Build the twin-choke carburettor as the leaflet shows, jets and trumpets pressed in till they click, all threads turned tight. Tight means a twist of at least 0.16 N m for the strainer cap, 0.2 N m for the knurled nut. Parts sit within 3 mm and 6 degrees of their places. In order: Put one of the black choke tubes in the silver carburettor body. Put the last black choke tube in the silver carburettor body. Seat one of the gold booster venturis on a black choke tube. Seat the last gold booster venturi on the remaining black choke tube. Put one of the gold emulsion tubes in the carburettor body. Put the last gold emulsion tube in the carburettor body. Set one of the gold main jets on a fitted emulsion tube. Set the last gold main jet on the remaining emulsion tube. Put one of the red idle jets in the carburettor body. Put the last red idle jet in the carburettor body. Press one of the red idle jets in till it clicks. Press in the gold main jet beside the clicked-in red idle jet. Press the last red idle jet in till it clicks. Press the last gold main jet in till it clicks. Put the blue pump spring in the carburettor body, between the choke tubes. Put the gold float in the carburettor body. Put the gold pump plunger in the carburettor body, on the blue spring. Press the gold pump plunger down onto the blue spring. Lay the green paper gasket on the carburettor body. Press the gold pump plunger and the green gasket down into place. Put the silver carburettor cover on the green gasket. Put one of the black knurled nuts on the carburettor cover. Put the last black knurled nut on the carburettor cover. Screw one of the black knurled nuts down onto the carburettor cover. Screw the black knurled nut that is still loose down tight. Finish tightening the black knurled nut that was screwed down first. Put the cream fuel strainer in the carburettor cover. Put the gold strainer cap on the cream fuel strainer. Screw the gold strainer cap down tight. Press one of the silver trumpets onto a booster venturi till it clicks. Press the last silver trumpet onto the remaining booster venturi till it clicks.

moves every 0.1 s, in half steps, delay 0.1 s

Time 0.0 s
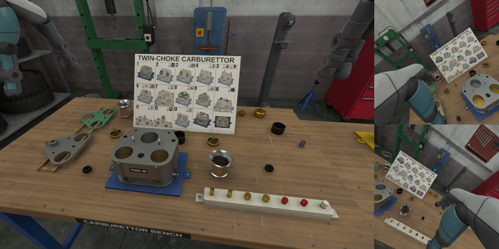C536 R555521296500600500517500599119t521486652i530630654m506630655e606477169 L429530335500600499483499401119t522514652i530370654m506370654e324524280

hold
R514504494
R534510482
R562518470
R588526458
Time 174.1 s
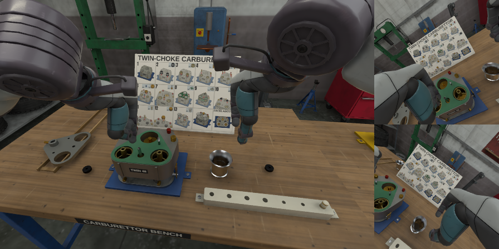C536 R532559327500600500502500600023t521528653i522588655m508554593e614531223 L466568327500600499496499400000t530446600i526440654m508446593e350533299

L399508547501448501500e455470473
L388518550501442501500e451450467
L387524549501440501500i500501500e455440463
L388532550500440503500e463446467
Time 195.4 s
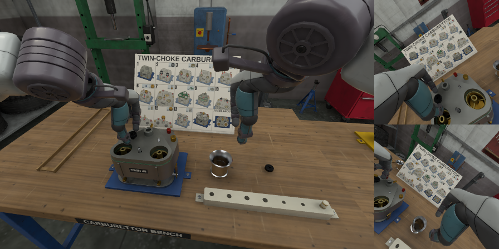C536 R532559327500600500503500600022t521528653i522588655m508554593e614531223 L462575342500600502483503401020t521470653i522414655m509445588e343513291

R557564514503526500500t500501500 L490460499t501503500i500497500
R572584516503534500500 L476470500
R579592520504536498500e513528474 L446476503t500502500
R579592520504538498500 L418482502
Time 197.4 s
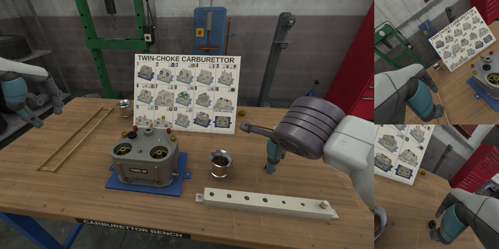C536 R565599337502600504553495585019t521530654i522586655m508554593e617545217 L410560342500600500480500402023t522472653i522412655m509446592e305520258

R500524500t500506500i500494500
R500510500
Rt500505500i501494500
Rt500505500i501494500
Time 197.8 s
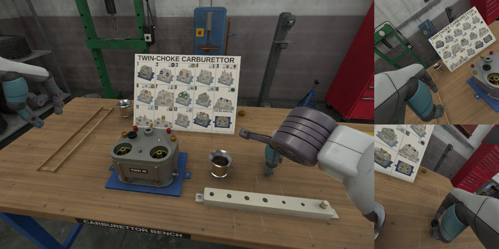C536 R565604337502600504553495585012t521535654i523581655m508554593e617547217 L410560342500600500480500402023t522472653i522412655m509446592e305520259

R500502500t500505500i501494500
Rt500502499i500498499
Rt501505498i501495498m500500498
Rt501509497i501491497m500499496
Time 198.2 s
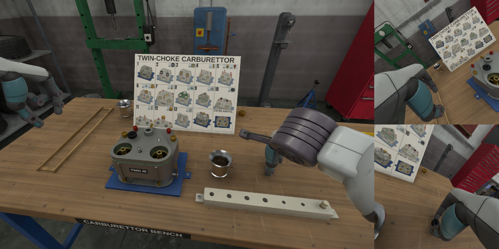C536 R565604337502600505553495585008t521537654i524578656m508554593e617547217 L410560342500600500480500402023t522472653i522412655m509446592e305520259

Rt501510497
Rm500500496
R500498500i501491498m500500496
R500482500m500500496
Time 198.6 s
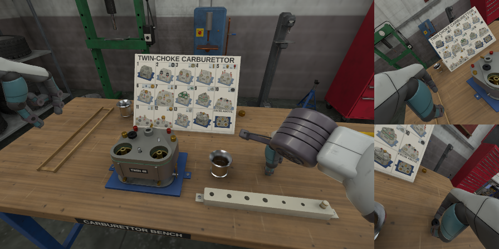C536 R565605337502600505553495585007t521538653i523578655m509553589e617547217 L410560342500600500480500402023t522472653i522412655m509446592e305520259

R494460500500496500500m500500496
R473442500500492500500e495476512
R446432500500488500500t502508498m500500496e491468522
R419424503500484500500
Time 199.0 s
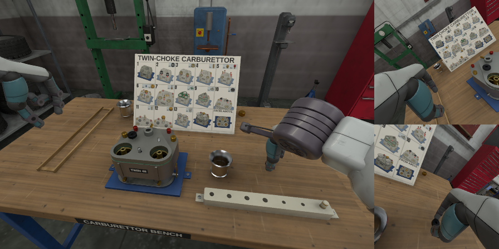C536 R563598337501600505551495586007t521538653i523578655m509554584e617545217 L411560342500600500480500402023t522472653i522412655m509446592e305520259

R401424503499482499500m500500496
R390432503499482499500e469472561
R383442502500482500500e463470566
R377450503500480500500t501509498m500502499e460476569
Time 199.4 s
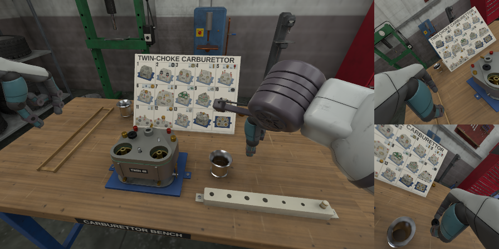C536 R544582338502600505540495592007t522538653i523577655m509554580e612539227 L410560342500600500480500402023t522472653i522412655m509446592e305520259

R376456504500480500500e456478571
R377462503499482501500e449476572
R373456504499482501500e442468574
R373466502499482501500e436474574
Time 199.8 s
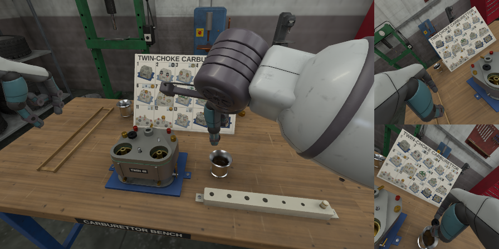C536 R518572339501600505526495596008t522538653i523578655m509556579e603534242 L410560343500600500480500402023t522472653i522412655m509446592e305520259

R374470503500482500500e437480570
R384480504501482501500e434484565
R400494501500484500500e444492554
R432506501501488501500
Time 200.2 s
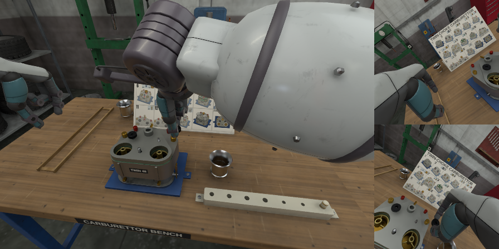C536 R491566339501600504514495599008t522538653i523577655m509556579e590529257 L410560342500600500480500402023t522472653i522412655m509446592e305520259

R465522501499492501500
R489516501
R497506500501498501500
hold
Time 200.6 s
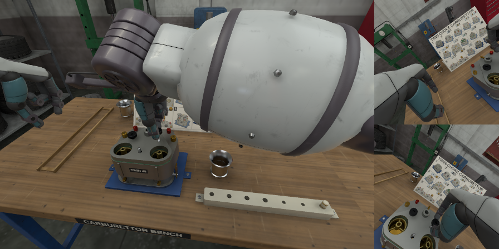C536 R481569340500600504507496600008t522538653i523578655m509556579e584530263 L410560342500600500480500402023t522472653i522412655m509446592e305520259

hold
R500504500
R501510501
R503514500
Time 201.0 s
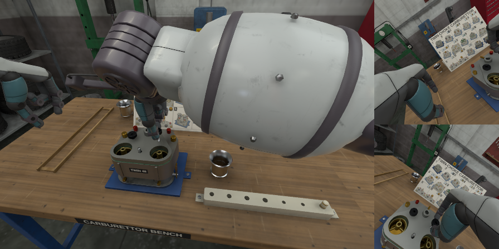C536 R481569340500600505507495600008t522538653i523578655m509556579e584530263 L410560342500600500480500402023t522472653i522412655m509446592e305520259

R501514499
R500512500
R499508501
R500504500
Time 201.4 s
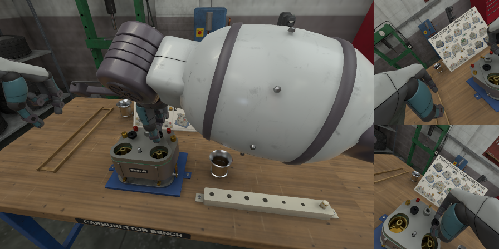C536 R481572340500600505507495600008t522538653i523578655m509556579e585532262 L410560342500600500480500402023t522472653i522412655m509446592e305520259

R500502500
hold
hold
R499504499t501506499i501493498
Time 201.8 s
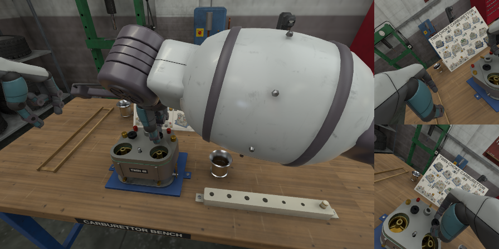C536 R481572340500600505507495600008t522538653i523578655m509556579e585532262 L410560342500600500480500402023t522472653i522412655m509446592e305520259

R499508499500500503500t500502499i500498499
Rt500499500i500501500
R500502500
Rt500499500
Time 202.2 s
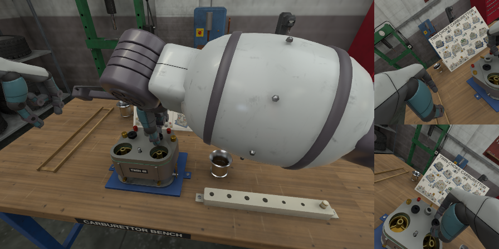C536 R481574340499600505507495600010t521537653i523579655m509556579e585533262 L410560342500600500480500402023t522472653i522412655m509446592e305520259

Rt500499500i500501500
Rt500497500i499503500
Rt500494500i499508499m500499503
Ri499506499m500498505
Rm500499509
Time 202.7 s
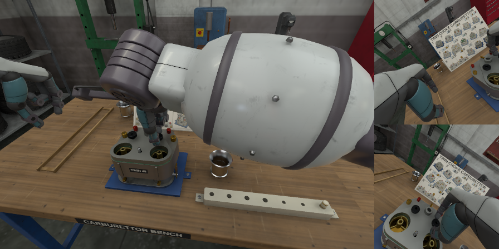C536 R481574340499600505507495600015t521534653i523582655m509555580e585533262 L410560342500600500480500402023t522472653i522412655m509446592e305520259

R500498500m500499509
R500482500500504500500m500500508
R500466500500508500500m500500504e492472503
R499464501499514499500m500501502
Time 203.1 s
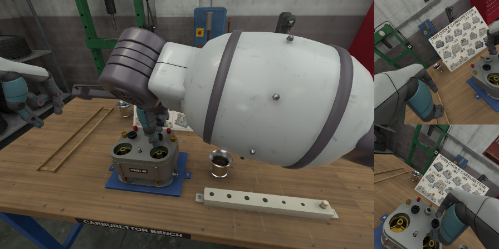C536 R481572340499600505508495600019t521530653i522587654m509554590e585533262 L410560342500600500480500402023t522472653i522412655m509446592e305520259

R500474503499518499500m500501501
R502484510497520500500
R505490515497520500500m500500501
R504498520497522500500
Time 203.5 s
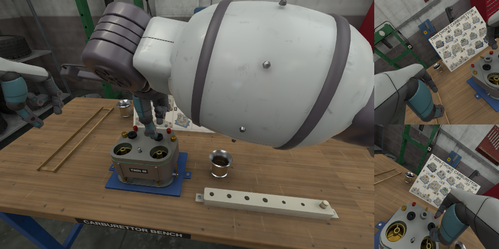C536 R481566341499600504520496598020t521530653i522587654m509554592e581528265 L410560342500600500480500402023t522472653i522412655m509446592e305520259

R504502522499524499500
R504506520497522497500
R502510515499520499500
R502516510497520500500
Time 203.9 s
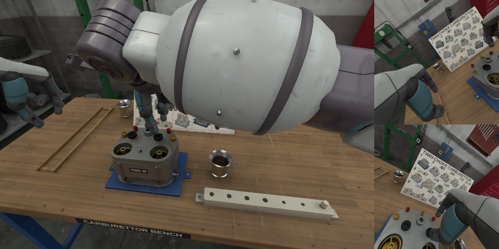C536 R482566345500600502535498594020t521530653i522587654m509554593e576527268 L410560342500600500480500402023t522472653i522412655m509446592e305520259

R502518504497518500500e485500511
R501512501499510499500
hold
hold
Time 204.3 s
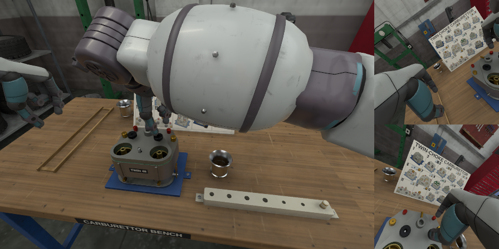C536 R483570346500600500546500589020t521530653i522587654m509554593e573527271 L410560342500600500480500402023t522472653i522412655m509446592e305520259

hold
hold
Rt518506501i501505501m499502504
Rt549530491i500539497m498514539
Rt563555472i504572481m495567562
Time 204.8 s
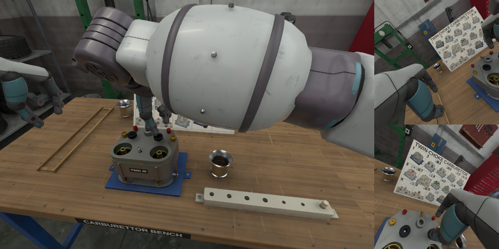C536 R483569346500600500546500589020t524531653i522587654m509554593e573527271 L410560342500600500480500402023t522472653i522412655m509446592e305520259

Rt547572452i513575470m497621536
Rt505574444i512547474m500621494
Rt484551460i510520485
Rt488523480i504509492m502514490
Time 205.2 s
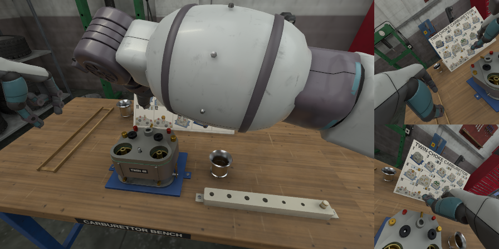C536 R483569346500600500546500589042t590603610i533666630m505664647e573527271 L410560342500600500480500402023t522472653i522412655m509446592e305520259

Rt495503498i498493508m500494505
Rt499482512i490455529m499444525
Rt488464518i488414534m500392502
Rt473449513i493407520m502385458
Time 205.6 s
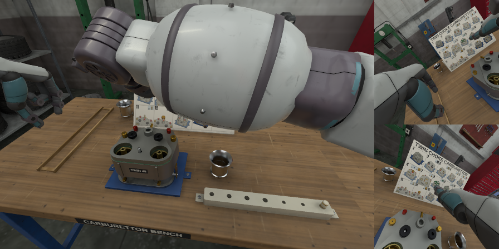C536 R483569346500600500546500589021t575623596i532661636m506670643e573527271 L410560342500600500480500402023t522472653i522412655m509446592e305520259

Rt460447497i499430502m503426444
Rt470462493i502465495
Rt482479496i501487497m501496488
Rt491494495i501494498m500499493
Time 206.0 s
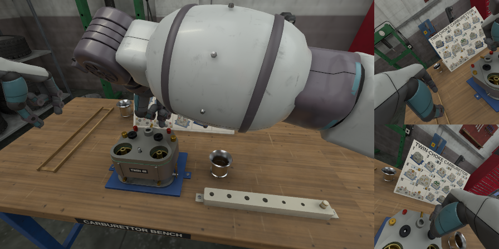C536 R483569346500600500546500589000t541563606i525566655m508555601e573527271 L410560342500600500480500402023t522472653i522412655m509446592e305520259

Rt497498498i501493498m500500494
R499510501501502501500t498498498i501495498
R499522501t498498498i500501500
R500530500i500498499
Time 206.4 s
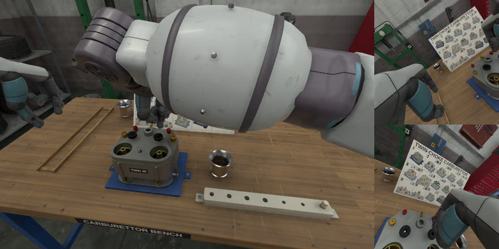C536 R483570346500600501547499588000t532555602i526560654m508554594e573528271 L410560342500600500480500402023t522472653i522412655m509446592e305520259

R500526497t498500498i500498500
R498516487i501496499
R497506476i500499500
R506500476i500501501
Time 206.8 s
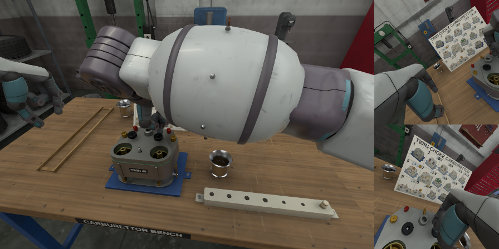C536 R482575345500600501547499588000t530555600i526558653m508554593e574531271 L410560343500600500480500402023t522472653i522412655m509446592e305520259

R514500481e516496488
R520502480e519492485
R516500476i501494498
R506500473i501493498
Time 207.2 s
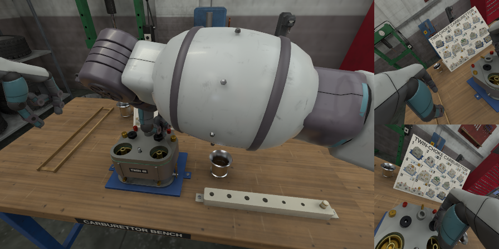C536 R485575342500600501547499588000t530555600i525565655m508554593e577530269 L410560343500600500480500402023t522472653i522412655m509446592e305520259

R494500471i501492498
R480500474
R470500479i501494498
R460498488i501495498
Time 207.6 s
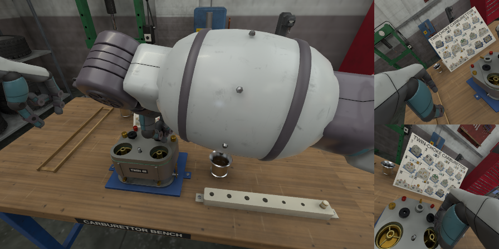C536 R485575336500600501547499588000t530555600i526560654m508554593e579530267 L411560342500600500480500402023t522472653i523412655m509446592e305520259

R450498499
R454496518i500498499
R471498536e469494520
R498496541i500501501e484494509
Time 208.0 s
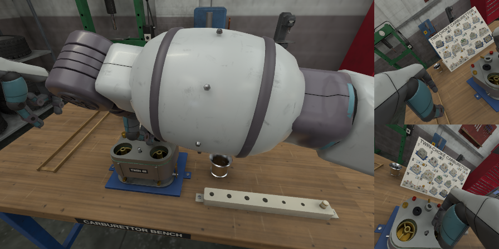C536 R476575336500600501547499588000t529555600i527555652m508554593e572530272 L410560342500600500481500402023t522472653i523412655m509446592e305520258

R521494537i500501501e503494497
R534500522
R536506505i499502501
R532508494
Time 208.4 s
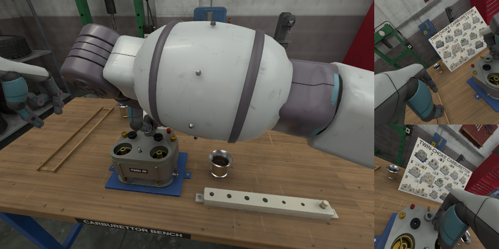C536 R479574343500600501547500588000t529554600i526559653m508554593e572529272 L410560342500600500480500402023t522472653i523412655m509446592e305520259

R529506486
R524502479
R517500475i500498499
R504500474i500497499
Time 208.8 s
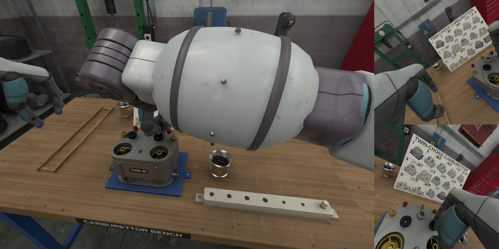C536 R485575341500600501547499588000t529555600i525563655m508554593e577530269 L411560343500600500480500402023t522472653i522412655m509446592e305520259

R494500473
R482500476i501491497
R470500479i501492498e485494511
R458500487i501496499e473488519
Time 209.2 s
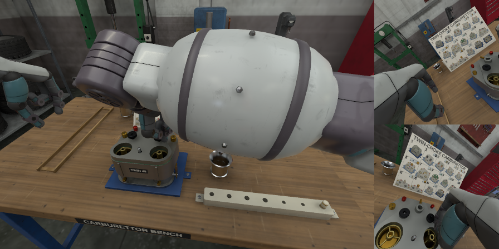C536 R485575336500600501547499588000t529555600i525564655m508554593e579531267 L411560342500600500480500402023t522472653i523411655m509446592e305520259

R450498499i500497499
R452496521
R468498539i500499500
R497496543
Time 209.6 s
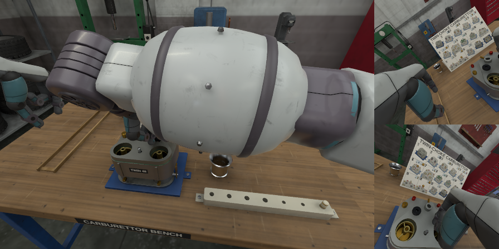C536 R477575336500600501547499588000t529554600i526559654m508554593e572529272 L410560342500600500481500402023t522472653i523411655m509446592e305520258

R522494536i500501500
R534500519
R536508505e526504483
R532508494e529498480
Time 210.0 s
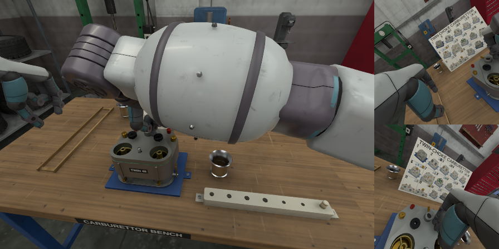C536 R479574343500600501547500588000t529554600i526559653m508554593e572530272 L411560342500600500480500402023t522472653i523411655m509446592e305520259

R529506486i499501500
R524502476
R517502472i500497499
R505500470i501495499
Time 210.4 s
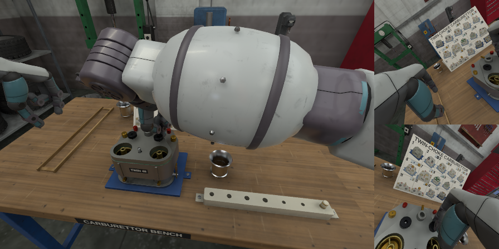C536 R485575342500600501547499588000t529554600i525563655m508554593e577530269 L410560343500600500480500402023t522472653i523411655m509446592e305520259

R494500471i500497499
R480500474i501495498
R470500479i501495498
R460500485i501496499
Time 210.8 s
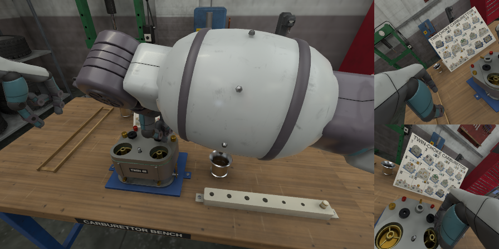C536 R485575336499600501547499588000t529555600i525562654m508554593e579530267 L411560342500600500480500402023t522472653i522411655m509446592e305520259

R449500497i501493498
R446500521499498501500e459494528
R465500539i500499500e469490520
R497498540i500501500
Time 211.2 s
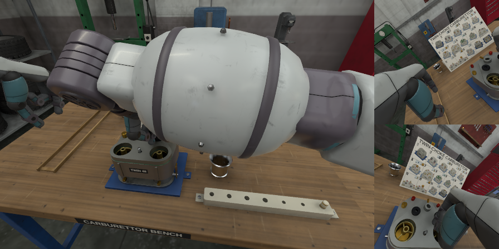C536 R477575336500600501547500588000t529554600i526558653m508554593e572530272 L410560342500600500481500402023t522472653i523411655m509446592e305520258

R523494537
R537498533
R538506529i500501500
R525508517
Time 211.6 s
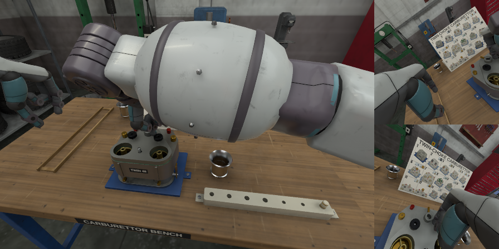C536 R479574344500600500547500588000t529554600i526559653m508554593e572529272 L411560342500600500480500402023t522472653i523411655m509446592e305520259

hold
hold
hold
R498502485
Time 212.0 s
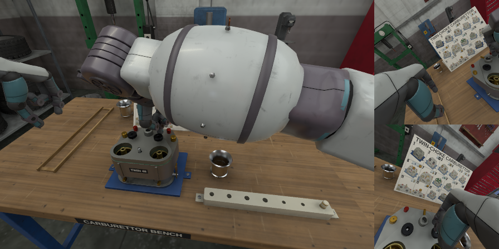C536 R483575346499600500547500588000t529554600i526559653m508554593e574531271 L410560342500600500480500402023t522472653i523411655m509446592e305520259

R499502475
R506500476e511492491
R514500481i499500500
R517500478
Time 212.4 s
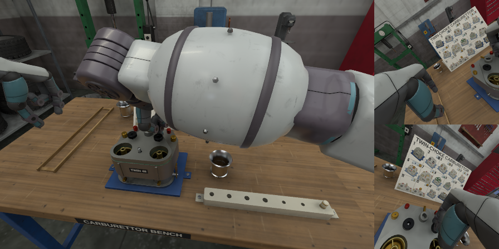C536 R483575343499600501547499588000t529554600i526563654m508554593e575530270 L410560343500600500480500402023t522472653i523411655m509446592e305520259

R514502475i500497499
R506500473i501493498
R494500471i501493498
R480500474i501493498
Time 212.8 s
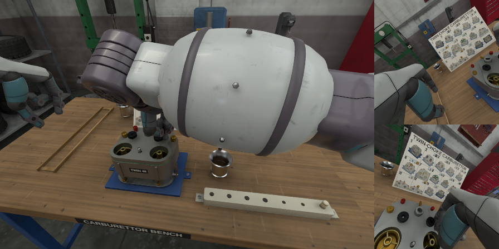C536 R486575339499600501547499588000t529555600i525564655m508554593e579530267 L411560342500600500480500402023t522472653i523411655m509446592e305520259

R470502479
R460500488
R452498500
R456498520e462488525
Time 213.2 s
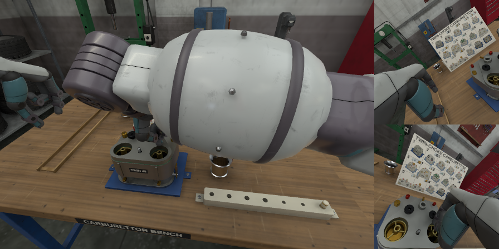C536 R482575334499600501547500588000t529554600i526558653m508554593e577530269 L411560342500600500480500402023t522472653i523411655m509446592e305520259

R472498534i500501500
R498496541
R521494537
R534500522
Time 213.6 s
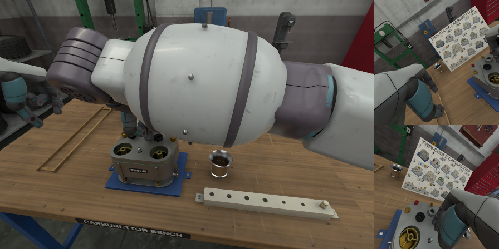C536 R475575340500600500547500588000t529555600i526559653m508554593e570529273 L410560343500600500481500402023t522472653i523411655m509446592e305520258

R536506505
R532508494i499504501
R530506484i499503501
R524502479i500496499
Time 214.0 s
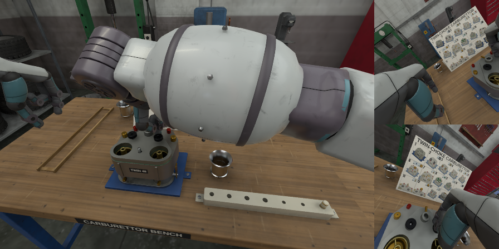C536 R482575343499600500547500588000t529555600i526564655m508554593e574530271 L410560343501600500481500402023t522472653i523411655m509446592e305520258

R517502475i500501500e518498486
R506502476e511496491
R496500475i500497499e504494496
R483500477i501493498
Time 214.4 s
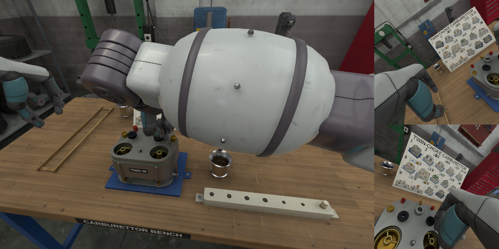C536 R486575338499600501547500588000t529555600i525566655m508554593e579530267 L411560342500600500480500402023t522472653i522411655m509446592e305520259

R472500480i501493498
R457502485i501491498
R449500497i501495499
R449498521i501495499
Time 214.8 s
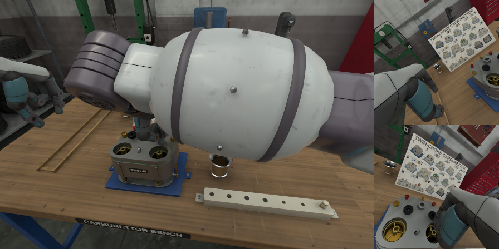C536 R483575334500600500548500588000t529555600i525563654m508554593e577530268 L411560342500600500480500402023t522472653i523411655m509446592e305520259

R465500539e469490520
R497498543i500499500e484494509
R522494536e507496495
R535500521e523504486
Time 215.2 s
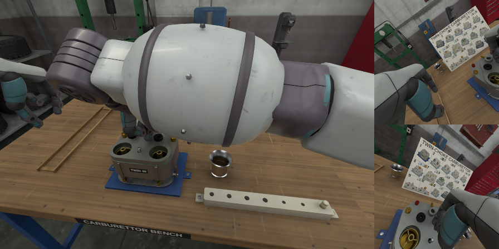C536 R475575340500600500547500588000t529555600i526559653m508554593e570529273 L410560343500600500481500402023t522472653i523411655m509446592e305520258

R536504505
R532508494
R530506484
R526502477
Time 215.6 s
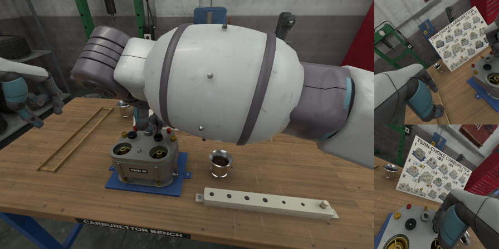C536 R482575343499600501547500588000t529554600i526563655m508554593e574530270 L410560343500600500481500402023t522472653i523411655m509446592e305520258

R517500472i500496499
R504500471
R493502472i501496499
R482502476i501494498
